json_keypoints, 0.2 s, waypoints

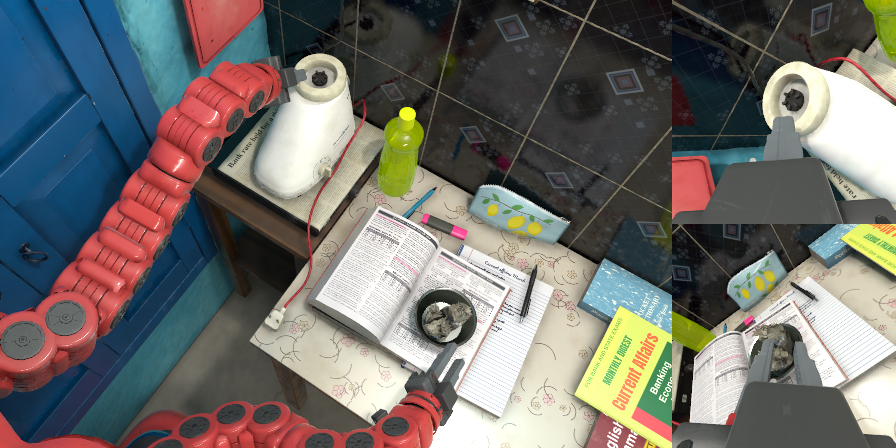R 588 -406 180, 85 -3 -52, -35 -77 -53, 21. L 860 105 306, 75 4 -65, -50 -61 -62, 0. Camera 255 -371 1250, 36 23 -90, 55 -83 1
{"right": {"points": [486.0, -402.4, 242.9, 595.5, -390.1, 191.1, 580.9, -421.8, 169.1]}, "left": {"points": [769.5, 99.2, 384.4, 855.1, 98.5, 299.7, 865.0, 110.7, 312.0]}}

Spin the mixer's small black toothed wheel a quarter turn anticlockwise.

{"right": {"points": [486.1, -401.9, 242.5, 595.6, -389.6, 190.7, 580.9, -421.3, 168.7]}, "left": {"points": [788.6, 86.6, 370.5, 881.8, 80.4, 294.5, 891.7, 91.3, 308.4]}}
